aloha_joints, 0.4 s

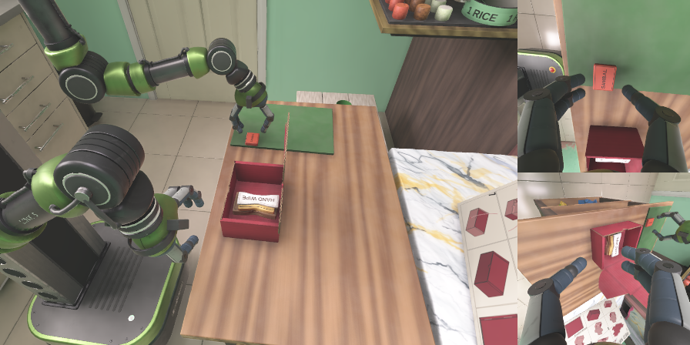R joints -6 1 122 -7 -112 -87, 478 -111 191, 17 58 -80, -13 82 56, 49, tips 0 -34 145, 12 33 147, -12 33 146. L joints 14 0 102 10 -63 165, 522 313 63, 0 0 -100, 100 1 0, 53, tips 0 36 145, 12 -34 146, -12 -34 146. Torso joints 605. Base. Camera 641 -390 663, -9 65 -75, 99 13 -1
[0.242, 0.002, 1.779, 0.170, -1.103, 2.883, 0.42, 0.000, 0.036, 0.145, 0.012, -0.034, 0.146, -0.012, -0.034, 0.146, -0.111, 0.022, 2.132, -0.116, -1.950, -1.514, 0.39, 0.000, -0.034, 0.145, 0.012, 0.033, 0.147, -0.012, 0.033, 0.146, 0.605, 0.000, 0.000, 0.000]

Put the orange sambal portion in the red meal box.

[0.249, -0.003, 1.676, 0.182, -0.996, 2.858, 0.42, 0.000, 0.036, 0.145, 0.012, -0.035, 0.146, -0.012, -0.034, 0.146, -0.111, 0.021, 2.132, -0.116, -1.950, -1.514, 0.39, 0.000, -0.034, 0.145, 0.012, 0.033, 0.147, -0.012, 0.034, 0.146, 0.606, 0.000, 0.000, 0.000]
